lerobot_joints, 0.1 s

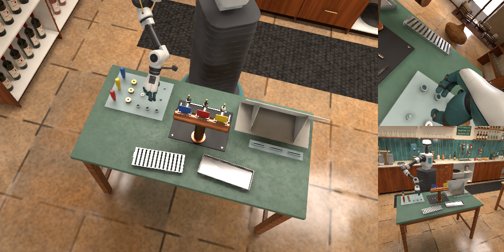R joints -35 67 105 15 -42 75, 353 -530 85, 3 -2 -100, 86 -51 4, 31, tips 15 24 124, 24 70 125, 6 70 125, -10 40 66, -22 39 59. Torso joints 437. Base. Camera 1274 -680 1552, -42 17 -89, 27 96 6
{"j1.pos": -34.8, "j2.pos": 67.1, "j3.pos": 104.5, "j4.pos": 15.0, "j5.pos": -41.5, "j6.pos": 74.7, "grip.pos": 32, "thumb_x.pos": 14.6, "thumb_y.pos": 23.9, "thumb_z.pos": 124.3, "index_x.pos": 23.5, "index_y.pos": 70.1, "index_z.pos": 125.2, "middle_x.pos": 6.4, "middle_y.pos": 70.0, "middle_z.pos": 124.8, "ring_x.pos": -9.7, "ring_y.pos": 40.3, "ring_z.pos": 65.8, "little_x.pos": -21.7, "little_y.pos": 39.2, "little_z.pos": 59.5, "t1.pos": 437.3, "forward.pos": 0.0, "left.pos": 0.0, "turn_left.pos": 0.0}

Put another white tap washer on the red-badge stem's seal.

{"j1.pos": -38.1, "j2.pos": 62.6, "j3.pos": 101.4, "j4.pos": 8.3, "j5.pos": -38.3, "j6.pos": 78.8, "grip.pos": 33, "thumb_x.pos": 14.7, "thumb_y.pos": 23.8, "thumb_z.pos": 124.3, "index_x.pos": 23.5, "index_y.pos": 70.6, "index_z.pos": 125.2, "middle_x.pos": 6.4, "middle_y.pos": 70.2, "middle_z.pos": 124.8, "ring_x.pos": -9.7, "ring_y.pos": 41.0, "ring_z.pos": 65.8, "little_x.pos": -21.4, "little_y.pos": 39.3, "little_z.pos": 58.8, "t1.pos": 437.3, "forward.pos": 0.0, "left.pos": 0.0, "turn_left.pos": 0.0}
